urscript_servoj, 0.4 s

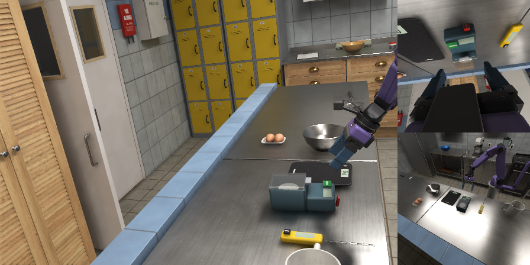R joints -19 95 14 120 52 52 64, 333 -250 161, 63 4 -78, -7 100 -1, 93. Camera 269 783 634, 41 -85 -32, -91 -38 -16
servoj([-0.3256, 1.6647, 0.2466, 2.0867, 0.9014, 0.9108, 1.1175])
rq_move(4)

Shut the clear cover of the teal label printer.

servoj([-0.3216, 1.6665, 0.2424, 2.0851, 0.8956, 0.9193, 1.1201])
